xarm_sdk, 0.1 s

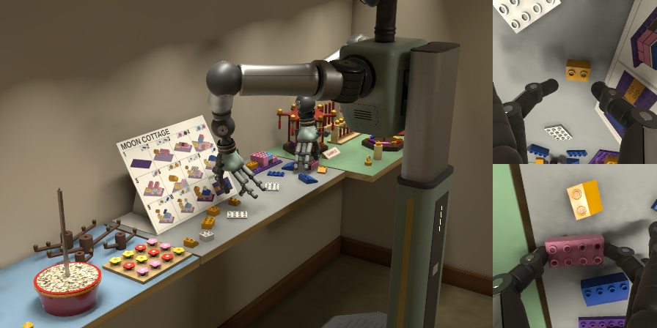R 413 -215 808, -16 1 -99, -2 100 1, 56, tips 0 -37 145, 23 85 142, 0 37 146, -23 84 142. L 439 263 832, -5 -18 -98, 100 5 -6, 37, tips 0 28 145, 23 -97 134, 0 -27 146, -23 -103 129. Base. Camera -749 1889 1603, 54 -78 -32, -82 -57 0
right.set_servo_cartesian([412.5, -214.5, 808.0, 179.4, -9.4, -179.0])
right.set_gripper_position(379)
right.move_thumb(0.0, -37.3, 144.6)
right.move_index(23.0, 84.9, 142.3)
right.move_middle(0.0, 36.6, 146.2)
right.move_ring(-23.0, 84.0, 142.4)
left.set_servo_cartesian([439.5, 262.7, 831.7, -176.4, 9.9, 93.6])
left.set_gripper_position(252)
left.move_thumb(0.0, 28.3, 144.8)
left.move_index(23.0, -97.3, 133.7)
left.move_middle(0.0, -26.8, 146.5)
left.move_ring(-23.0, -102.7, 129.0)
base.move(0.0, 0.0, 0.0)

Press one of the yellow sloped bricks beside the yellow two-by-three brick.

right.set_servo_cartesian([418.1, -213.8, 826.9, 179.4, -9.4, -172.5])
right.set_gripper_position(281)
right.move_thumb(0.0, -1.4, 132.0)
right.move_index(23.0, 82.9, 142.9)
right.move_middle(0.0, -15.7, 122.3)
right.move_ring(-23.0, 79.8, 144.0)
left.set_servo_cartesian([439.4, 262.7, 831.7, -176.4, 9.9, 93.6])
left.set_gripper_position(254)
left.move_thumb(0.0, 28.2, 144.8)
left.move_index(23.0, -99.9, 131.2)
left.move_ring(-23.0, -103.5, 128.6)
base.move(0.2, -0.1, 0.0)
